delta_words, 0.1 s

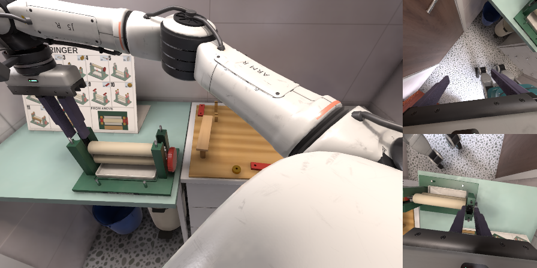R -317 306 346, 0 100 0, -100 0 6, 26. L -388 157 -116, 0 100 0, 67 0 74, 128. Base. Head -48 42. Camera 1333, 0 67 74, 100 0 0

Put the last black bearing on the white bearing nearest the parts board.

R up 4 near 1
